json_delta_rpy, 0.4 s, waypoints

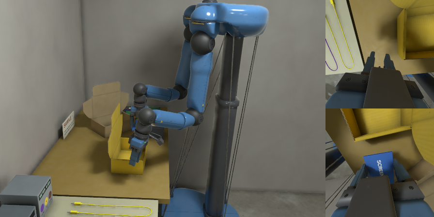R 378 42 119, 0 -1 -100, 100 -7 0, 74. L 372 438 124, 22 0 -97, -33 -94 -8, 29. Base. Camera 279 1583 798, -2 -94 -34, -100 0 4

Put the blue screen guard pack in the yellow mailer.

{"right": {"position": {"x": 17.8, "y": 147.5, "z": -5.6}, "rotation": {"roll": 0.4, "pitch": -0.1, "yaw": 0.8}, "grip": 0.77}, "left": {"position": {"x": 0.0, "y": 0.1, "z": -0.1}, "rotation": {"roll": -0.1, "pitch": 0.0, "yaw": 0.0}}, "base": {"forward": 0.1, "left": -0.1, "turn_left": 0.0}}
